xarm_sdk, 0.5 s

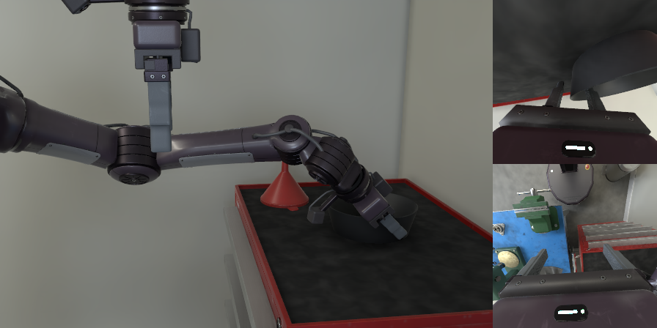R 375 19 288, 0 0 -100, 0 100 0, 110. L 789 321 40, 69 26 -68, -11 96 26, 42. Camera 395 -600 404, 12 96 -25, 99 -12 0
right.set_servo_cartesian([375.4, 18.6, 288.1, -179.9, -0.1, -180.0])
right.set_gripper_position(850)
left.set_servo_cartesian([788.9, 321.3, 39.5, 159.2, 43.3, 171.7])
left.set_gripper_position(326)

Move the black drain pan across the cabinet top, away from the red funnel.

right.set_servo_cartesian([375.5, 18.5, 288.1, -179.9, -0.1, -180.0])
left.set_servo_cartesian([787.0, 319.9, 41.0, 159.3, 43.3, 171.7])
left.set_gripper_position(17)
